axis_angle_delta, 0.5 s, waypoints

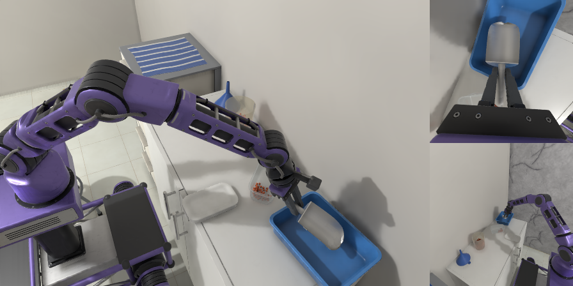R 624 -369 110, 36 -18 -91, -88 -39 -27, 16. Camera 223 -680 799, 31 64 -70, 90 -44 1

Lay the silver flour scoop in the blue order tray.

position: 1.1 -2.3 -3.0; rotation: -0.98 0.16 0.06 9.1; gripper: 0.0
